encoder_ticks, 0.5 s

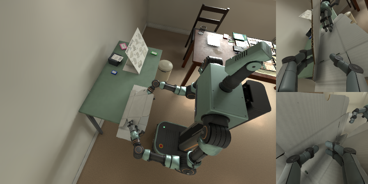R joints -4 -3 98 46 -71 -87, 486 -53 829, 38 71 -59, -1 64 77, 16, tips 0 -17 145, 12 16 147, -12 16 147. L joints -3 20 90 92 -66 -49, 489 154 872, 39 -87 -30, -63 -2 -77, 40, tips 0 29 146, 12 -28 147, -12 -28 146. Torso joints 741. Base. Camera 409 497 1906, 10 -53 -84, -96 -26 5
2008,2013,3168,2573,1239,1062,16,0,-17,145,12,16,147,-12,16,147,2013,2273,3074,3090,1299,1487,40,0,29,146,12,-28,147,-12,-28,146,741,0,0,2048

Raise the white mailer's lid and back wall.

2008,2015,3157,2573,1244,1058,38,0,-38,148,12,17,147,-12,17,147,2149,2254,3014,3048,1220,1872,38,0,29,146,12,-25,146,-12,-28,147,740,0,0,2048
